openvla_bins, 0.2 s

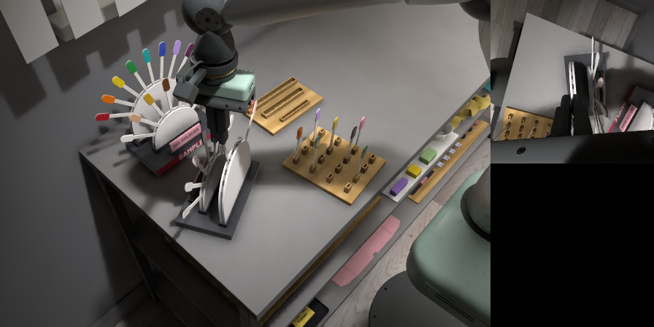R -43 -47 763, 1 71 70, -95 -21 23, 3. Camera 793, -4 -65 -76

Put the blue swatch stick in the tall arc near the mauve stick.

129 128 131 128 128 128 0
